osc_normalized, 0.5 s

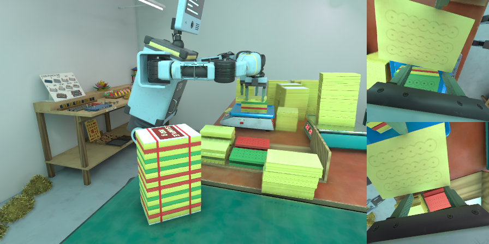R 539 -29 228, 0 -4 -100, 98 -21 1, 76. L 512 106 228, 1 2 -100, -98 21 0, 76. Base. Camera 456 -1372 464, -23 93 -27, 97 24 -2

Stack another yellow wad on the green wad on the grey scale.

[0.000, 0.000, 0.000, 0.000, 0.000, 0.000, -0.38, 0.000, 0.000, 0.000, 0.000, 0.000, 0.000, -0.38, 0.095, 0.176, 0.203]
